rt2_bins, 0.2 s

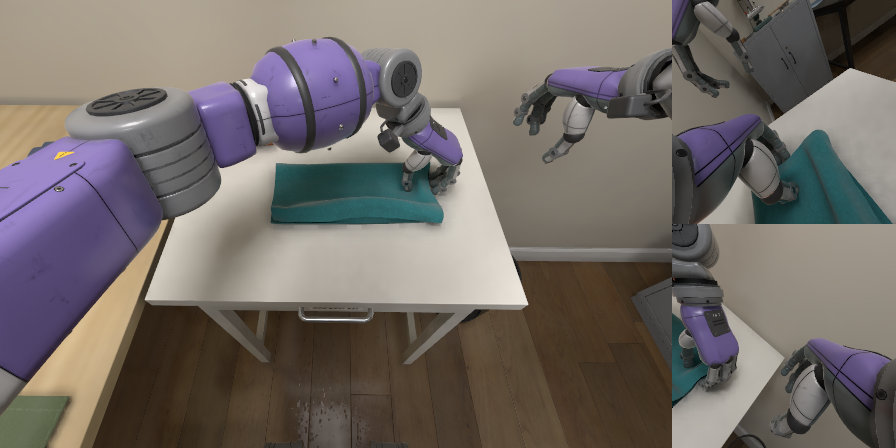R 546 -300 910, 14 2 -99, 98 17 14, 49, tips 9 9 124, 21 84 126, 4 62 125, -12 78 122. L 544 -161 796, 0 4 -100, 0 100 4, 33, tips 15 -20 124, 21 -68 126, 4 -68 125, -12 -68 122. Base. Head 0 56. Camera 179 0 1217, 56 0 -83, 0 -100 0

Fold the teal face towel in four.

0 128 128 128 128 128 128 126 128 128 128 128 128 128 128 128 128 128 128 128 127 130 128 128 128 128 189 128 127 128 128 131 128 128 130 128 128 130 128 128 128 128 128 128
